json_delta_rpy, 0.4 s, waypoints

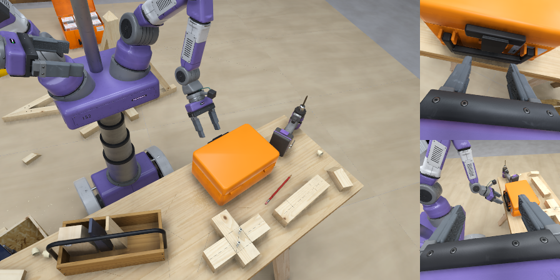R 356 -141 497, 5 92 -38, 100 -3 5, 94. L 423 242 92, 69 2 -72, 4 -100 0, 62. Camera 967 -234 905, -48 43 -77, 58 81 9

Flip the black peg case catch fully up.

{"right": {"position": {"x": 0.2, "y": 0.2, "z": 0.0}}, "left": {"position": {"x": 18.7, "y": 0.5, "z": -13.2}, "grip": 0.57}}
